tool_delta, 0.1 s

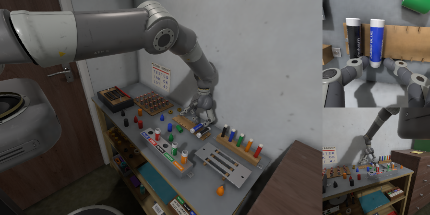R 229 544 678, 7 99 -9, -64 12 76, 28, tips 0 -27 176, 30 123 158, 0 25 178, -30 124 157. Base. Camera 584, 1 55 83, 100 -2 0

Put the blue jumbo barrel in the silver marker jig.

R500501507500500500501t500499500i500502499m500500500r500500500 B500500500
